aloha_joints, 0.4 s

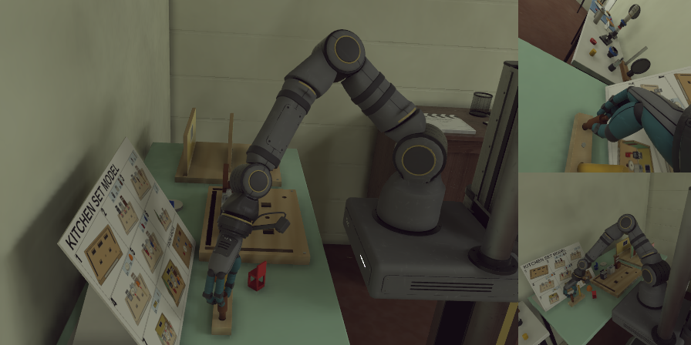R joints 23 42 47 113 -10 10 -41, 456 217 50, 0 0 -100, 50 86 0, 13, tips 13 26 104, 18 52 105, 3 52 105. Torso joints 541. Base. Camera 449 933 621, -6 -91 -41, -100 3 6
[0.394, 0.740, 0.823, 1.974, -0.180, 0.167, -0.713, 0.16, 0.013, 0.026, 0.104, 0.018, 0.052, 0.105, 0.003, 0.052, 0.105, 0.541, 0.000, 0.000, 0.000]

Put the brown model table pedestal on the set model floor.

[0.681, 0.525, 1.081, 2.022, 0.000, 0.381, -0.818, 0.00, 0.013, 0.031, 0.103, 0.018, 0.048, 0.103, 0.003, 0.052, 0.104, 0.541, 0.000, 0.000, 0.000]
